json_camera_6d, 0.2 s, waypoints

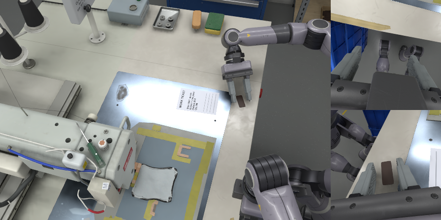R 262 -42 1101, 17 99 1, -99 17 -3, 42. L 196 228 748, 6 54 84, 28 -82 51, 94. Camera 936, -7 -54 -84
{"right": {"position": [0.262, -0.042, 1.101], "rotation": [0.032, 0.003, -0.999, -0.986, 0.166, -0.031], "gripper": 0.042}, "left": {"position": [0.196, 0.228, 0.748], "rotation": [-0.958, -0.202, 0.204, 0.279, -0.816, 0.505], "gripper": 0.094}}

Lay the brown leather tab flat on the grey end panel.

{"right": {"position": [0.262, -0.040, 1.102], "rotation": [0.032, 0.005, -0.999, -0.986, 0.166, -0.031], "gripper": 0.018}, "left": {"position": [0.196, 0.227, 0.748], "rotation": [-0.958, -0.201, 0.204, 0.279, -0.816, 0.505], "gripper": 0.094}}
